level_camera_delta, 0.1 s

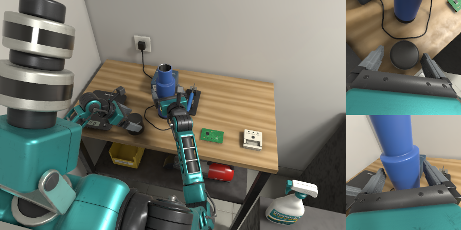R -28 672 727, -28 14 95, 96 0 28, 94. L -165 760 649, 56 77 30, 48 0 -88, 94. Camera 1668, 0 75 66, 100 0 0

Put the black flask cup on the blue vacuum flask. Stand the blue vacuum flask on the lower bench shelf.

R493504520 L509512505500500500500
